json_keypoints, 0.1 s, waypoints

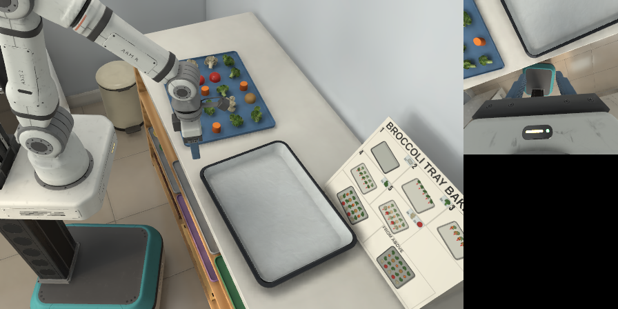R 444 -7 205, 8 1 -100, 15 -99 1, 62. Base. Camera 514 -705 1030, 3 63 -78, 100 0 4
{"arm": {"points": [434.6, -7.2, 324.7, 437.5, 33.9, 204.8, 449.7, -46.9, 205.2]}, "base": [0.0, 0.0, 0.000]}

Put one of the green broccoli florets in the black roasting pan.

{"arm": {"points": [442.0, 48.3, 317.4, 444.7, 90.2, 197.8, 457.5, 9.5, 197.8]}, "base": [-0.8, 0.0, 0.000]}
